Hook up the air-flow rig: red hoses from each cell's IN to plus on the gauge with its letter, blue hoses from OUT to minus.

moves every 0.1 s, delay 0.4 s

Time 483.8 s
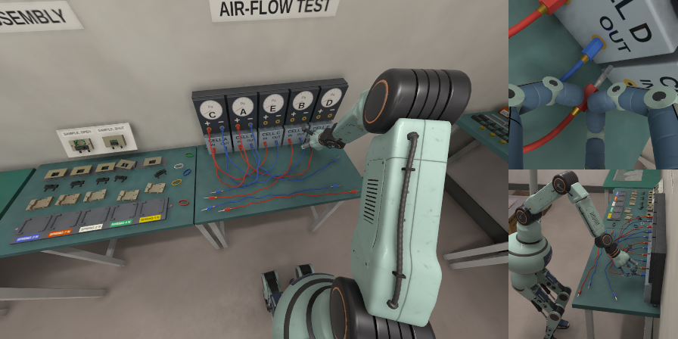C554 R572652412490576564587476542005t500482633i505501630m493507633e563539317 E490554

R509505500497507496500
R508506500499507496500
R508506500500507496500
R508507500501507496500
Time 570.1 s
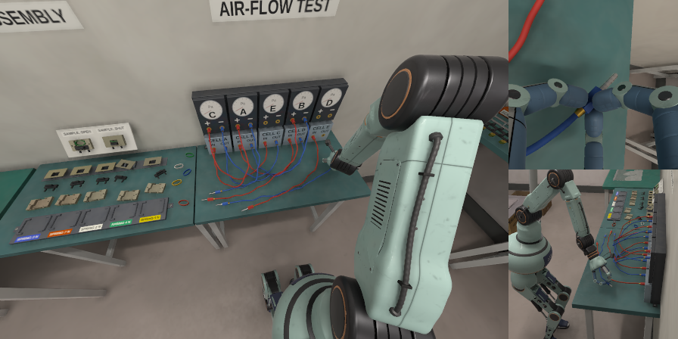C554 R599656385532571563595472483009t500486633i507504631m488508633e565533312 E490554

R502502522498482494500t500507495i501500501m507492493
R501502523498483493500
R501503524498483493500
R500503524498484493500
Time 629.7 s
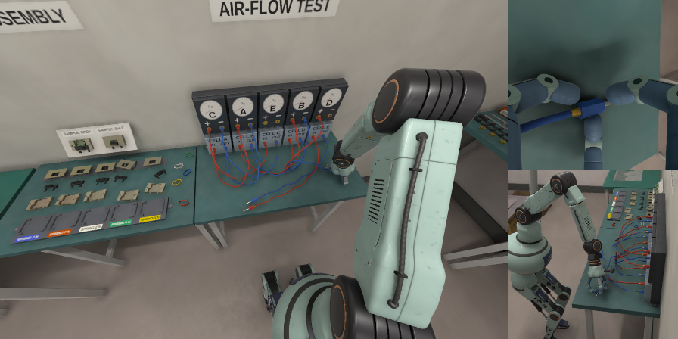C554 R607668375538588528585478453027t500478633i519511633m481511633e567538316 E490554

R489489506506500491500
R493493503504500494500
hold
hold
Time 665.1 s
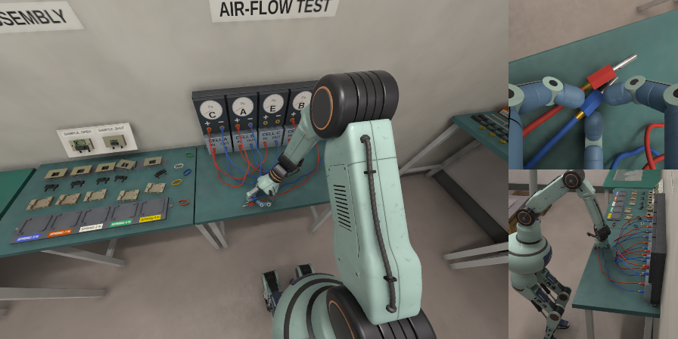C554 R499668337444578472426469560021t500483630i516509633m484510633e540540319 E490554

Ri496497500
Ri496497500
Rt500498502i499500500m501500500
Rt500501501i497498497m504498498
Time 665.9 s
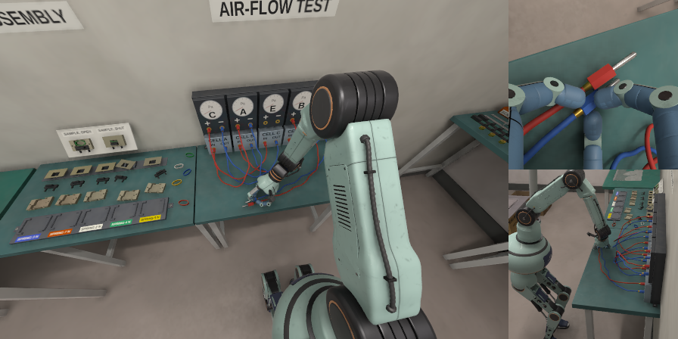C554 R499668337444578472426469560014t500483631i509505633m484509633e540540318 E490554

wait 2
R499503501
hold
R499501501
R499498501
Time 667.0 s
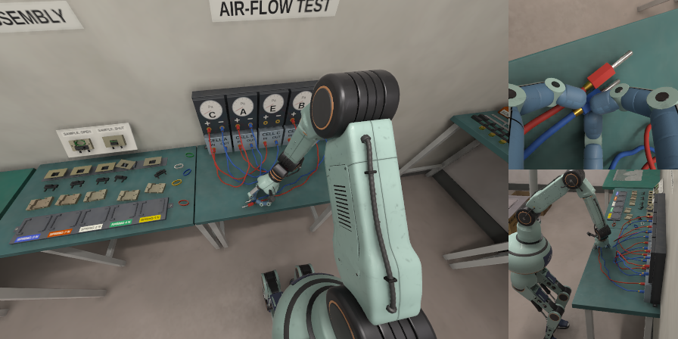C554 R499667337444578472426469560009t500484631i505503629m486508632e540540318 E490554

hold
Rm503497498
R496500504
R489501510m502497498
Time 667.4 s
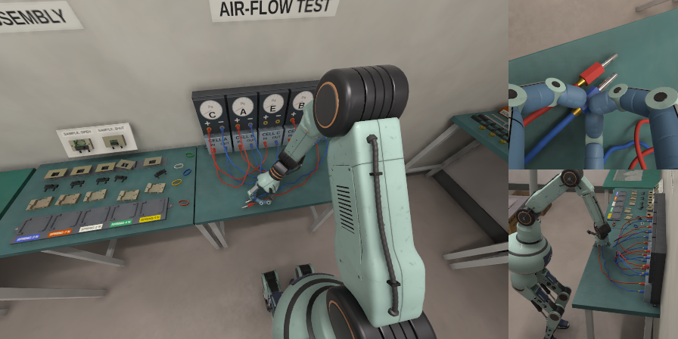C554 R499664337444578472426469560007t500484632i504502629m488508632e540538316 E490554

R483502515t500502499i500501501m502498499
R482502516
R486504512
R493509506i500500501m502497498
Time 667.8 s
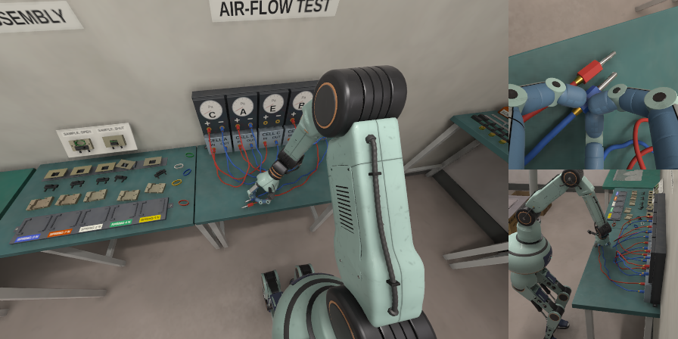C554 R498664338444578472426469560007t500484632i504502629m488508632e540538316 E490554

R499510501t500501499m501499499
Rt500499500i500500499m500500499
Rt500498500i502501500m498501500
Rt500495500i503502500m496502500
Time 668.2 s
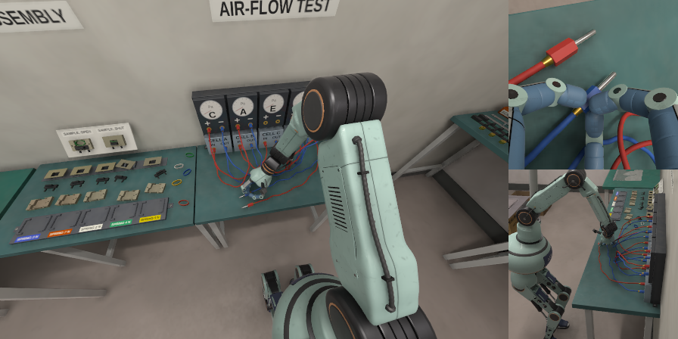C554 R492666344444578472426469560007t500484632i503503630m488508632e536541318 E490554

R500501500t500493500i513507501m493503500
Rt500496500i516509502m495502500
Ri512507502
Ri506503502m499500501
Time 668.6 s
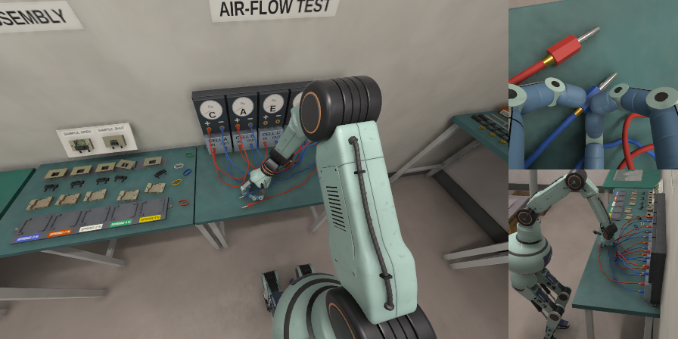C554 R492667344444578472426469560009t500483632i505503629m487509632e536543320 E490554

hold
Ri500500501
R500496500
R500489500
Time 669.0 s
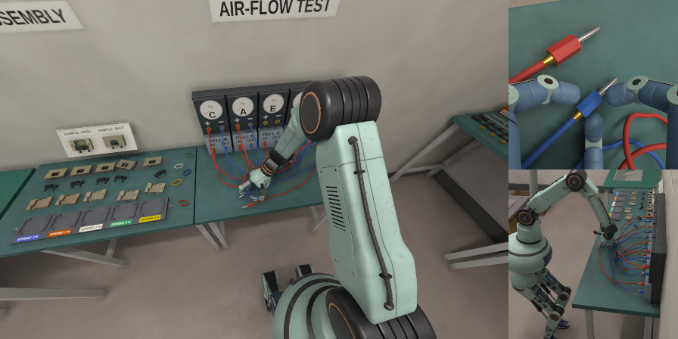C554 R492668344444578472426469560027t500478632i519511631m482511632e536543320 E490554

R503485499500501500500
R507486496500504500500
R510487493500505500500
R511487493500506500500
R508490495
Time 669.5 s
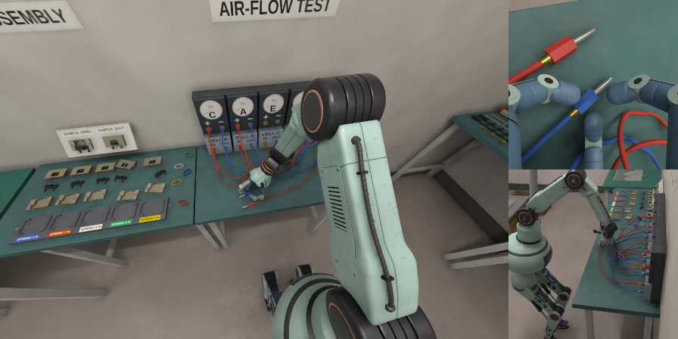C554 R492665344444578472426469560027t500478632i519511632m482511633e536542318 E490554

R504496498500502500500
hold
hold
hold
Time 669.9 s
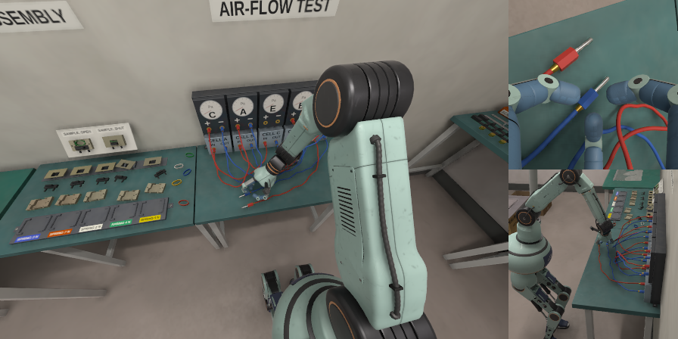C554 R496659342442578477431469565027t500478632i519511632m482511633e539535314 E490554

hold
R498498499500496496500t500489501i510506502m489506502
R497497498500493492500t500485508i517510513m482510513
R496497497500491489500t500479514m483510513
R495498497500489488500i513507510m487507510
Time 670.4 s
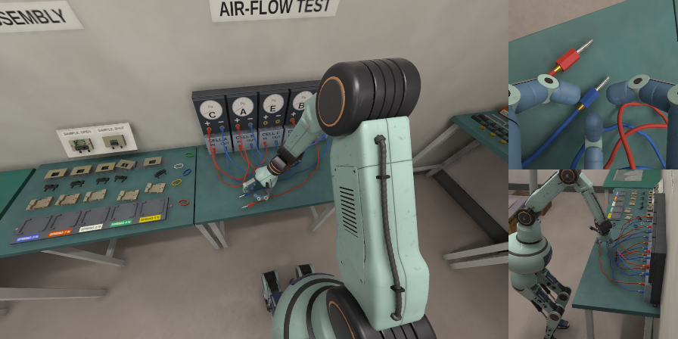C554 R496658341442578477432469566027t500478632i519511632m482511633e540534313 E490554

R496500498501489487500
R497502499502490485500
R497503499503490485500i501501501
R497504499504490485500
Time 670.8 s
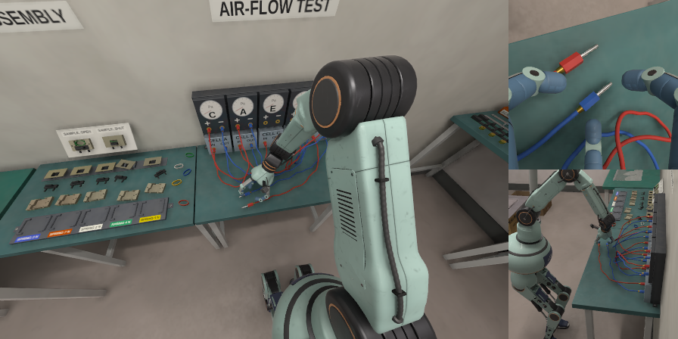C554 R496658340455585472422478558064t500461643i535520644m465520644e537533311 E490554

R498505500505491486500
R499505500505492486500
R499505500505493488500
R498506500504494490500
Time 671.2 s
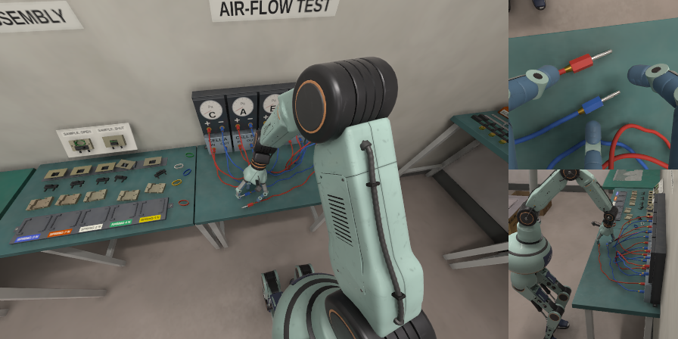C554 R495659339479593469410495544073t500456647i539522646m462522646e530533309 E490554

R499508499502497494500
R500509498500499497500
R503506495
R505502490
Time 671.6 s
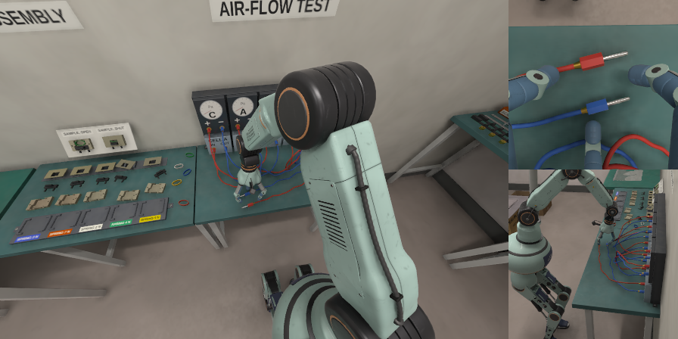C554 R495661340501597475406509534073t500456646i539523647m462522646e523534307 E490554

R506501487
R506500487
R506500487
R506500487m500500501
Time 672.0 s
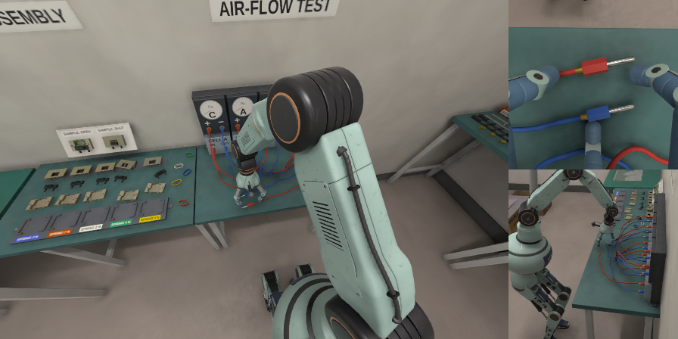C554 R496664338505597476406513532073t500456646i539523647m461522646e521536308 E490554

R505500487
R505500487m501500501
R506500487
R506499488
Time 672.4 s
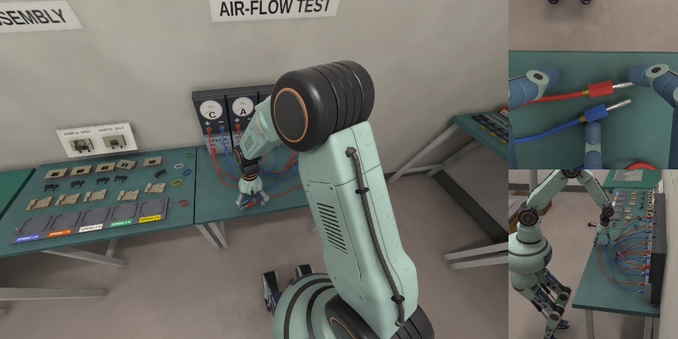C554 R499664332505597476406513532073t500456646i539523647m461522646e522533306 E490554

R503492494500501502500m502499500
R500485500500502505500t500504496i495497494m506497494
R501485502497504509500t500510492i490494487m511493486
R502489502494507513500t500512487i489494487
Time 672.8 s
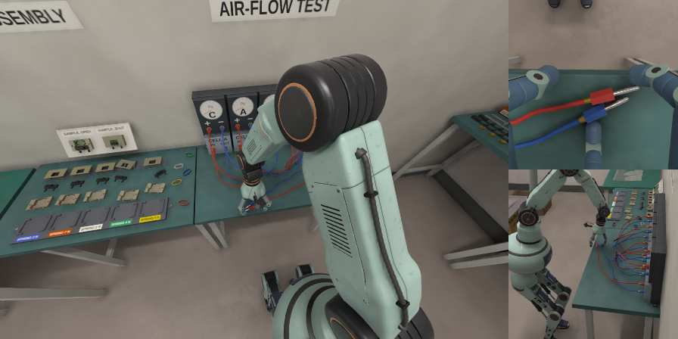C554 R501664327505597476406513532074t500456646i539523647m461523647e523530304 E490554

R502492503494508515500t500511490i490494491m508495491
R502493503495508516500t500508493i491495496m508495496
R502496504495509516500t500504498i491495499m509495499
R503499504496509515500t500503499i495497499m505497499
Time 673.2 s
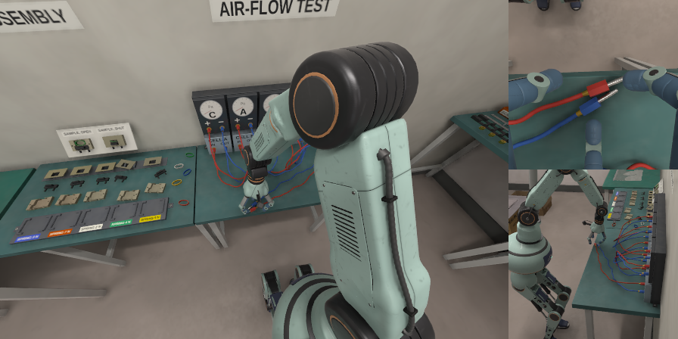C554 R501659326494596473407505537056t500463641i531518639m470518639e527526301 E490554

R504503504497510515500t500504500i497498500m504498500
R505505503498510515500t500506500
R505507504499509512500t500499499i497498499m503498499
R504506503499508510500t500499498i495497497m505497497
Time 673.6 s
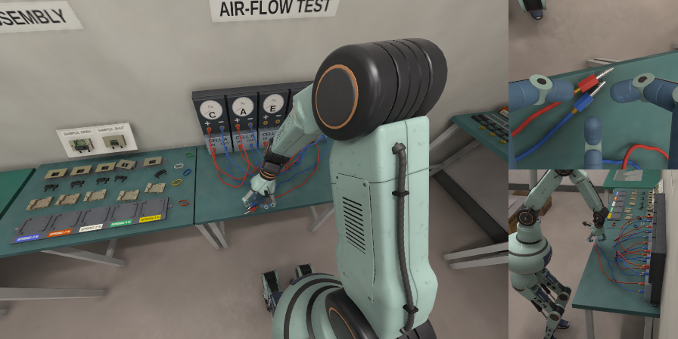C554 R501656328468590469414486549035t500472633i521512633m479512633e535526303 E490554

R502503502500505506500t500500499i499499499m501499499
R501502501t500504499i497499498m503498498
Rt500505500i498499499m502499499
Rt500502502i502501502m498502502
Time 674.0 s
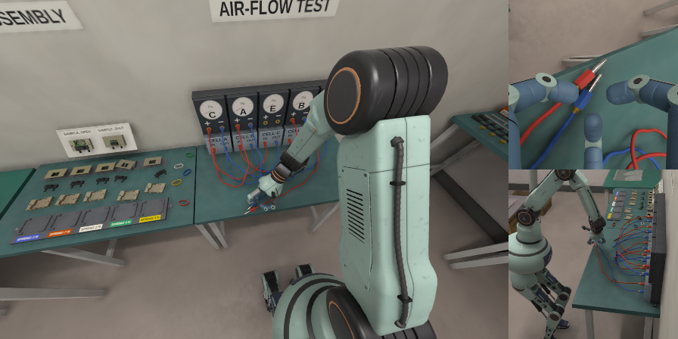C554 R502658329447580472425472560028t500475632i518511632m482510632e541529308 E490554

R500499500500500499500t500494501i509505502m491505502
R498499502503498497500t500487505i519511512m480511512
R496498505507497495500t500483512i518510513m482510513
R495498506510496492500t500484513i515509512m484509512
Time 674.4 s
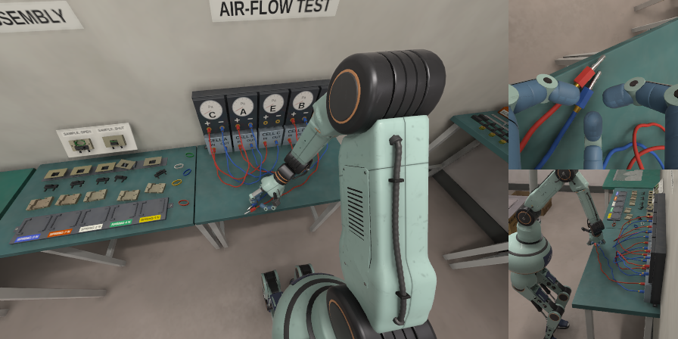C554 R503659330443578474429469563022t500478631i515509630m485509630e542531310 E490554

R494498506511495491500t500489509i508505506m492505506
R494498507512495491500
R495498507513495490500
R495498506513495491500
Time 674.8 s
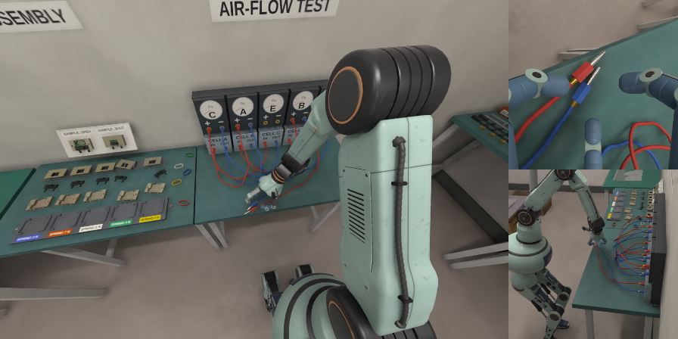C554 R502658331448583478425469558058t500464640i533519642m467519643e541529308 E490554

R495499507514495491500t500499500
R495502507513496491500
R495505506512496492500
R496510504509497494500
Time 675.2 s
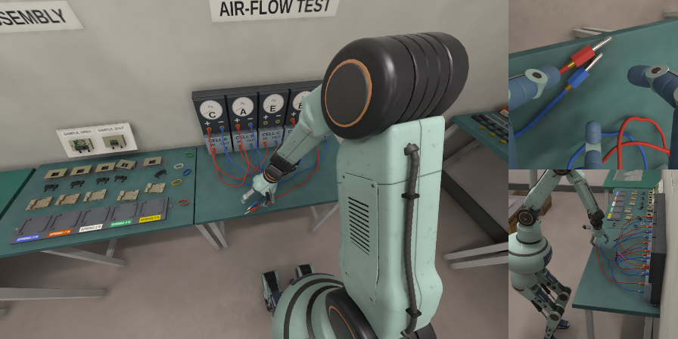C554 R500658334462592491417471547072t500457646i538522646m461522646e537524302 E490554

R498513502505498496500
R499512502502499497500
R499509501
R497505503
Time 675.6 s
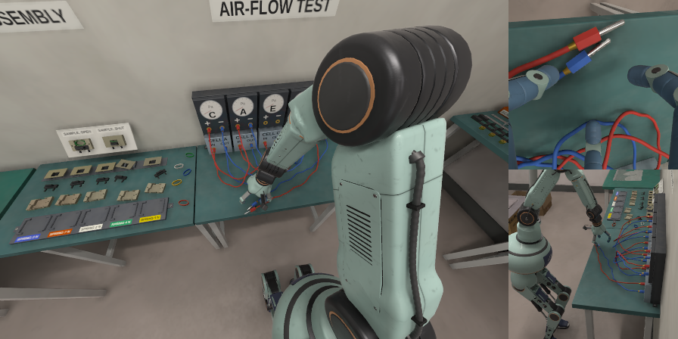C554 R498659338474596506411473536073t500456646i538522646m461522646e533522298 E490554

R494502507499500500500
R492501509
R492500509
R493499508
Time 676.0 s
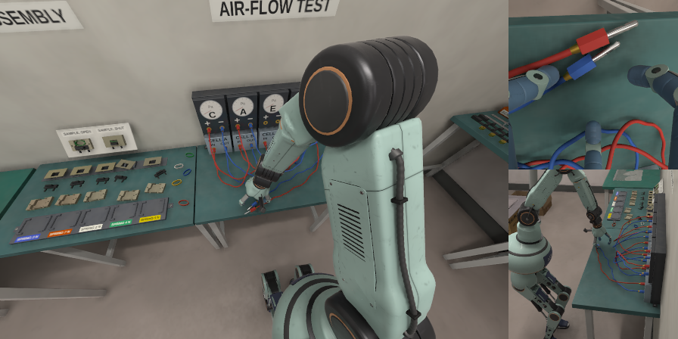C554 R497664338477597508409476534073t500456646i538522646m461522646e530525300 E490554

R493500508
R492500508
R492499508
R496492504501500501500
